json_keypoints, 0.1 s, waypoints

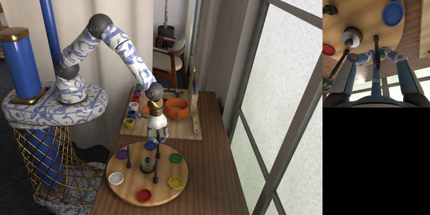R 529 -218 128, 12 -3 -99, 81 58 8, 5, tips 0 -10 146, 12 8 147, -5 3 146. Base. Camera 555 -1045 840, -2 84 -54, 100 6 5
{"arm": {"points": [515.3, -214.8, 246.9, 519.1, -225.0, 126.7, 539.2, -210.8, 128.7], "thumb": [0.0, -10.1, 146.5], "index": [12.4, 7.6, 146.6], "middle": [-5.2, 3.4, 145.6]}, "base": [0.0, 0.0, 0.000]}

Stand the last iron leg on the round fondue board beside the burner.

{"arm": {"points": [515.6, -214.5, 239.3, 520.0, -224.4, 119.2, 538.4, -211.4, 121.0], "thumb": [2.0, 5.8, 137.5], "index": [-7.5, -8.3, 131.7], "middle": [9.7, -3.7, 135.6]}, "base": [0.8, -0.2, -0.001]}
